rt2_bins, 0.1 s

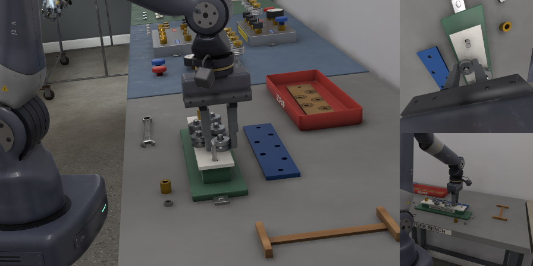R 437 4 60, 0 0 -100, -96 -27 0, 31. Base. Camera 620 -1034 454, -19 92 -34, 98 17 -9

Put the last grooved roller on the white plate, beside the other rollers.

0 128 128 128 128 127 128 148 128 128 128
